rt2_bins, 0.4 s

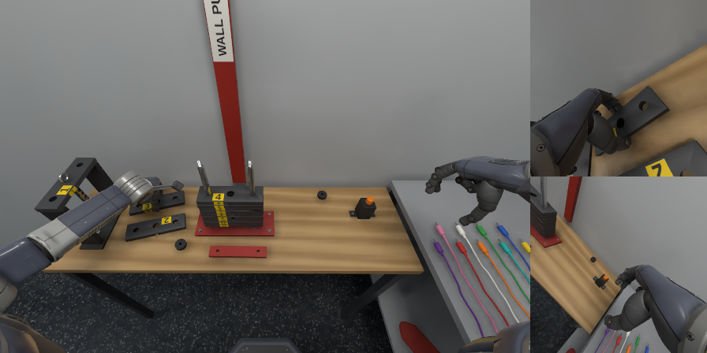R 373 -365 1050, 0 1 -100, 97 26 0, 63, tips 15 8 124, 24 86 126, 7 86 126, -10 40 66, -22 39 59. L 577 376 776, -2 16 -99, -97 -26 -2, 50, tips 14 -13 124, 24 -78 126, 6 -78 125, -10 -40 65, -21 -39 58. Base. Head 0 48. Camera 111 -1 1416, 67 0 -74, 0 -100 0

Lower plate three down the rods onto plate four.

0 128 128 128 128 128 128 87 128 128 128 128 128 128 128 128 128 128 128 128 128 128 128 128 127 145 128 128 128 164 129 118 123 128 135 126 128 134 126 128 128 125 128 128 126 128 128 128 128 128
